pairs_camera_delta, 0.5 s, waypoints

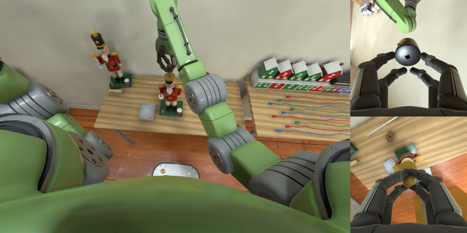R -28 -236 623, 3 44 90, 91 37 -21, 0, tips 19 -6 147, 18 7 147, -18 6 147, -18 -7 147. L -200 -297 202, 66 -49 56, -75 -49 45, 51, tips 18 32 147, 18 -36 147, -18 -11 142, -18 11 142. Base. Camera 886, 0 -43 -90

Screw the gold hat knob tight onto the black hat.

R: position x=+0 y=+0 z=+0 rotation rx=+0.2 ry=+26.7 rz=+55.9 thumb thumb_x=+0 thumb_y=+17 thumb_z=-9 index index_x=+0 index_y=-24 index_z=-13 middle middle_x=+0 middle_y=-25 middle_z=-14 ring ring_x=+0 ring_y=+25 ring_z=-14 | L: position x=+0 y=+0 z=+0 grip=-15 thumb thumb_x=+0 thumb_y=-14 thumb_z=-3 index index_x=+0 index_y=+20 index_z=-4 middle middle_x=+0 middle_y=+1 middle_z=+0 ring ring_x=+0 ring_y=+0 ring_z=+0 | base forward=+0 left=+0 turn_left=+0.0
